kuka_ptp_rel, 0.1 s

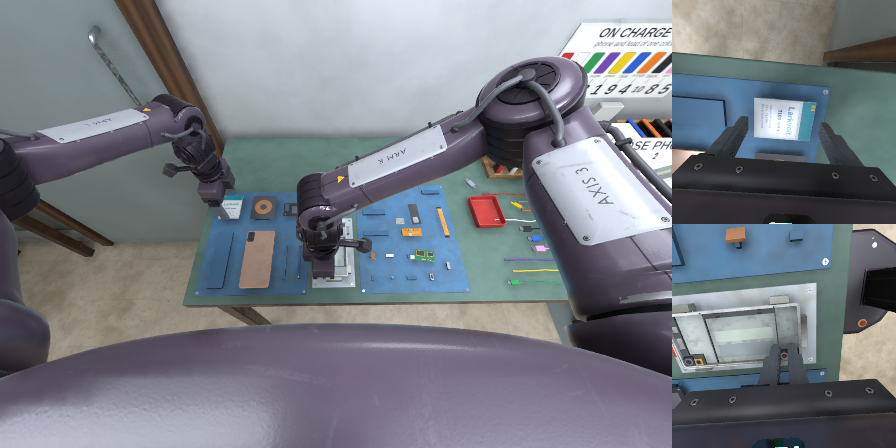R joints 91 1 -122 98 -58 -3 95, 358 28 28, 0 0 -100, -100 -1 0, 9. L joints 83 42 -108 69 -67 2 30, 552 309 37, 0 0 -100, 100 1 0, 89. Torso joints 771. Base. Head 0 60. Camera 123 2 662, 49 0 -87, 0 -100 0

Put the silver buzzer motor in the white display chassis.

R: GRIP(23.7)
